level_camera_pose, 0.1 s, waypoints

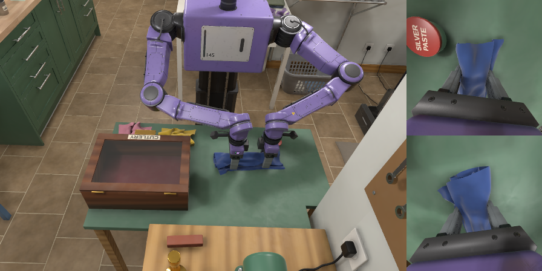R 158 915 713, 0 100 0, 1 0 100, 56. L 289 915 723, 0 100 0, 0 0 -100, 55. Base. Camera 931, 3 73 68, 100 -4 0
R539729428500600500501500600056 L572729431500600500500500400055 B500500500

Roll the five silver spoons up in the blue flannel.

R539729428500600500500500600056
